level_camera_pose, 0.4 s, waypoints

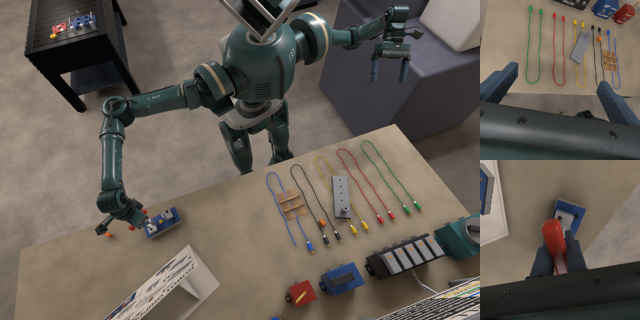R -414 878 262, 0 100 -1, -87 0 50, 16. L 487 704 718, -5 68 -73, -96 -23 -14, 110. Base. Camera 1025, -6 87 50, 100 7 0
R396720316500600499413500550016 L622676429495568427404477486110 B500500500

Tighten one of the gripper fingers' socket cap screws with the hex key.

R397719316500600500407500462000
